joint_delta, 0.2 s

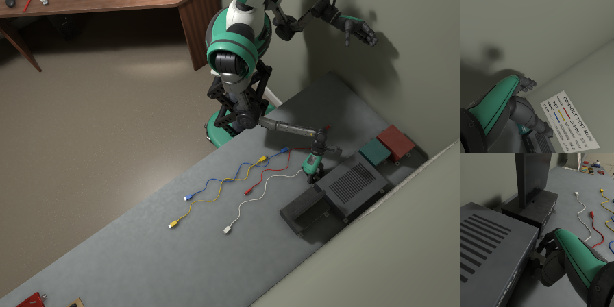R joints 14 13 0 85 -31 -93 125, 481 -431 20, 43 -20 -88, -50 -87 -5, 6, tips 16 32 107, 18 60 108, 6 45 63, -10 43 56, -22 42 51. L joints 23 6 -23 136 5 -72 102, 474 10 437, 50 -86 -12, -85 -51 11, 96, tips 15 12 123, 21 -106 124, 4 -106 125, -13 -107 122, -28 -104 102. Torso joints 369. Base. Camera 324 -968 1465, -17 35 -92, 95 32 -6

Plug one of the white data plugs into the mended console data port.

R510501500486501507500494t505524484i506476483m500499501r500500500l500500500 L502499499496500502500500 B500500500
